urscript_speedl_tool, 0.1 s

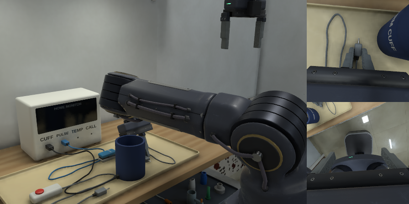R 250 50 821, 0 100 0, 90 0 44, 110. L -30 426 881, 30 90 -31, -73 1 -69, 18. Base. Camera 447, 0 26 97, 100 -1 0

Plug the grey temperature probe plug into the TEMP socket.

speedl(in_tool([0.000, 0.000, 0.000, 0.00, 0.00, 0.00]), a=5) # right
rq_move(0) # right
speedl(in_tool([0.000, 0.000, 0.000, 0.00, 0.00, 0.00]), a=5) # left
rq_move(255) # left
set_base([0.000, 0.000, 0.00])
